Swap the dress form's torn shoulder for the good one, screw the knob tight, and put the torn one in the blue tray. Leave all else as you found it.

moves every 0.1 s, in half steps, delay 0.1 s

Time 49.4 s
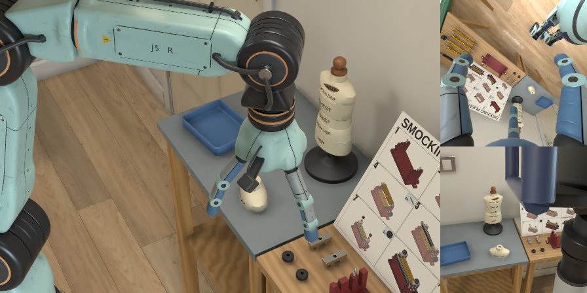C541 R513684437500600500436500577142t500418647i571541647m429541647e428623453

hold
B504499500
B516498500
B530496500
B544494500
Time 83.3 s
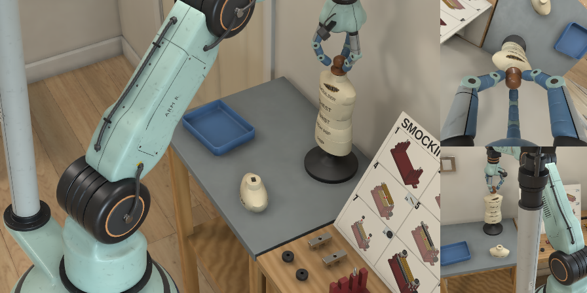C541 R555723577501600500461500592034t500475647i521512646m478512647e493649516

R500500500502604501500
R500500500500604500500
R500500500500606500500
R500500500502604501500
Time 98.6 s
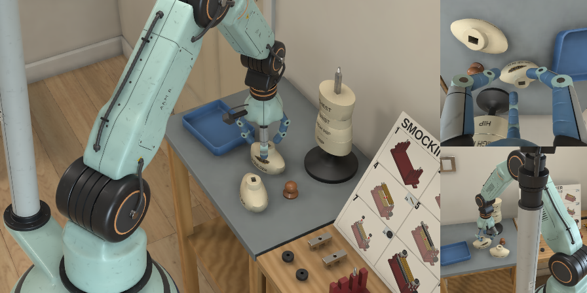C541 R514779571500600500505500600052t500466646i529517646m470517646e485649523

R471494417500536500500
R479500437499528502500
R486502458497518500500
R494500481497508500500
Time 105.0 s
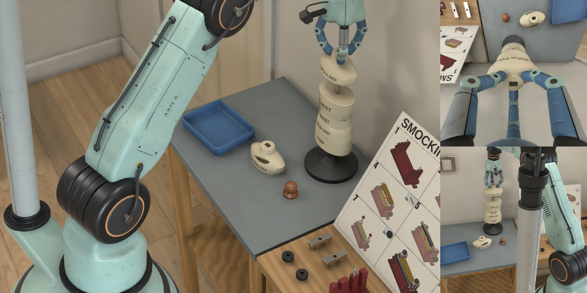C541 R555719577500600500503500600030t500477646i520512645m481511646e493648516

R500506500
R500502500
hold
hold
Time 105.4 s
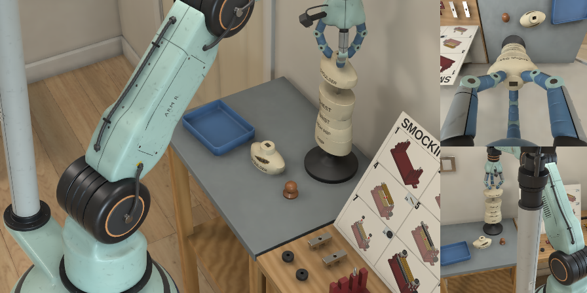C541 R555721577500600500503500600030t500477646i520512645m481511646e493649516

R500516500
R500534500
R500542500
R500540500
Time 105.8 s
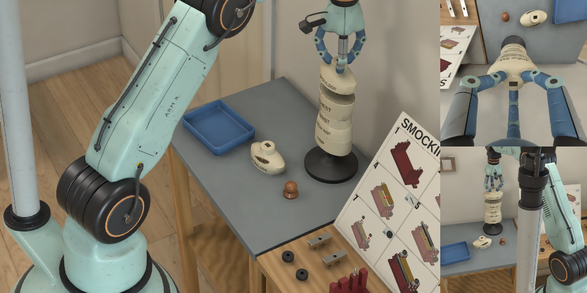C541 R555726577500600500503500600030t500477646i520512645m481511646e494649516

R500532500
R500520500
hold
hold
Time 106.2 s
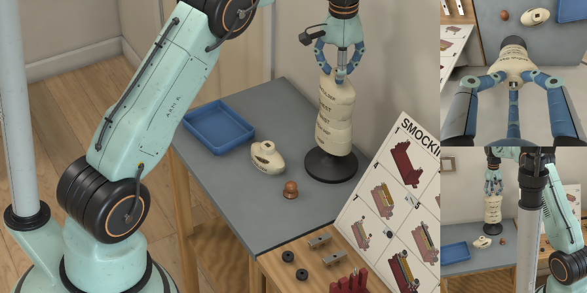C541 R555732577500600500503500600030t500477646i520512645m481511646e494650517

hold
Rt500511496i486493494m513491494
Rt500504499i495497498m505497498
R500496500t500499500i501500500m499501500
R500490500t500497500i503501500m497502500
R500476500t500496500i503502500m497502500
R497462498500498500500
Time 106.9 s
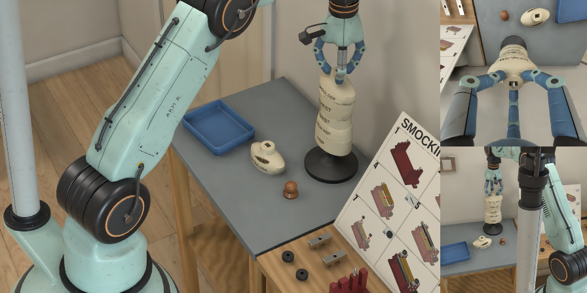C541 R555731577500600500503500600034t500475646i522513646m479513646e494650517

R487454488500490500500t500498500i503502500m497501500
R475454477500482500500t500498500m498501500
R460470466500476500500m498501500
R449494458499474502500i501501501
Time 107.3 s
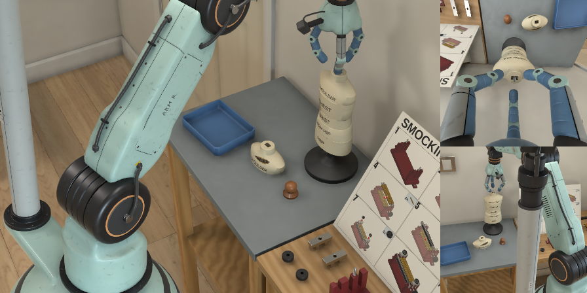C541 R552721574500600500496500600041t500471646i525514646m476514646e491645513

R444524454499472502500i501500501
R447550454500468500500
R452570457500464500500
R459582465499464502500m499500501
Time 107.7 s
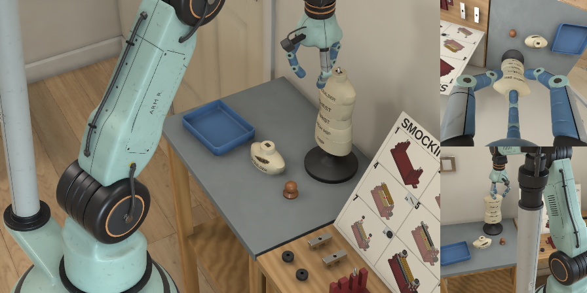C541 R540726565500600501474500596044t500470646i526515647m474515646e482636505

R468590472497464500500
R475594477498464499500
R479598477500464500500
R484600481500464500500
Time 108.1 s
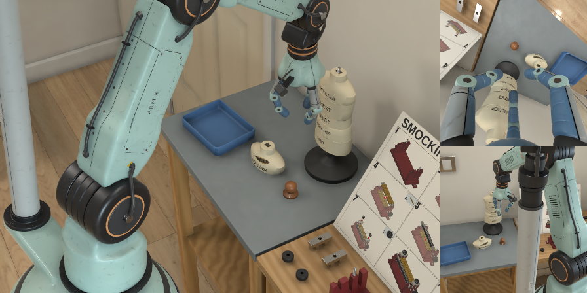C541 R533745558500600500448500585044t500470646i526515647m473515647e482636505

R489600485500464500500
R492600487500464500500
R495596489500466500500
R499586492501470498500
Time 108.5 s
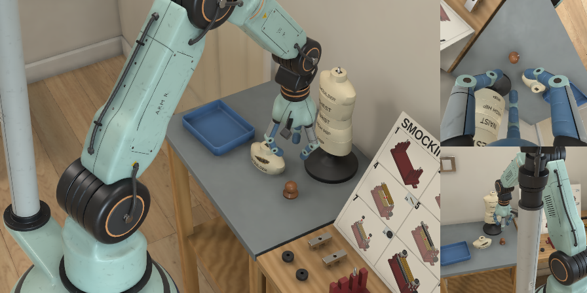C541 R530768554500600500426500567044t500470646i526515647m473515647e488642511

R501566496501476498500
R501546498500484500500
R500522500500492500500
R500506500
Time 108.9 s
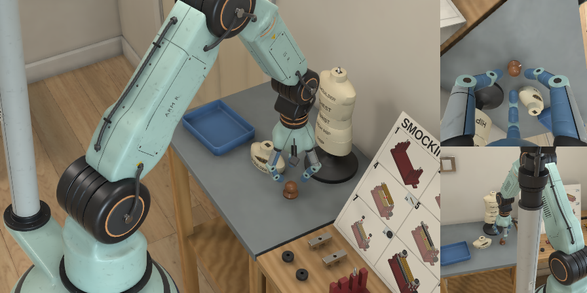C541 R530783553500600500415500553044t500470646i526515647m473515647e494650516

hold
hold
hold
R498512503t500501500i497499499m503499499
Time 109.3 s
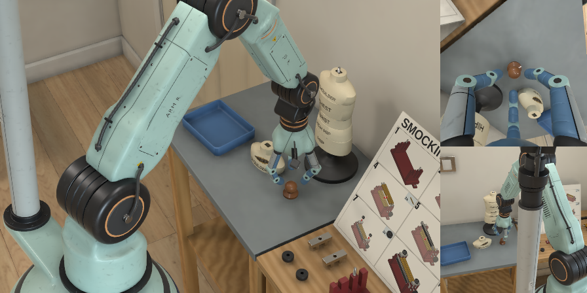C541 R530784553500600500414500552044t500470646i526515647m473515647e494650517

R496524505t500505499i493496498m508496498
R498530503t500501500i498499499m503499499
R499532502t500505499i494496498m507496498
R499530502t500501500i499500500m501500500
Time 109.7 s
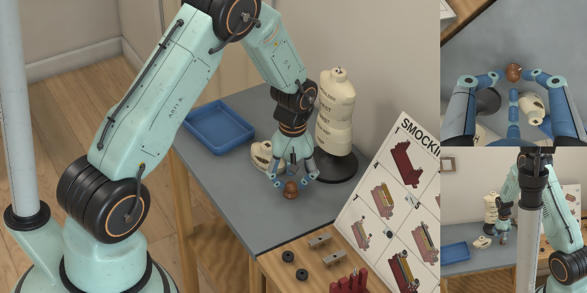C541 R529789553500600500414500552036t500473646i522513645m478513646e496653519

R500524500t500504499i495497499m506497499
R500516500t500499501i503502502m497502502
R500506500t500503501i498499501m501499501
Rt500509501i494497501m502499501
